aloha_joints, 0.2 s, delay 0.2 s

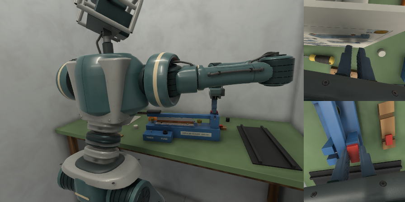R joints 102 75 -101 117 -87 90 -59, 385 -342 143, 0 0 -100, 98 17 0, 19. L joints 109 53 -103 110 -79 89 -133, 427 230 186, 0 0 -100, -16 -99 0, 11. Torso joints 361. Base. Camera -437 -404 391, 87 44 -23, 44 -90 -6
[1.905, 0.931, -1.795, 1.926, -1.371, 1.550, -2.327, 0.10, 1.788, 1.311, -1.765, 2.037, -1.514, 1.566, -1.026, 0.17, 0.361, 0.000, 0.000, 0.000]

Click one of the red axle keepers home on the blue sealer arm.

[1.903, 0.930, -1.796, 1.927, -1.373, 1.548, -2.327, 0.10, 1.803, 1.304, -1.752, 2.030, -1.499, 1.596, -1.025, 0.31, 0.361, 0.000, 0.000, 0.000]
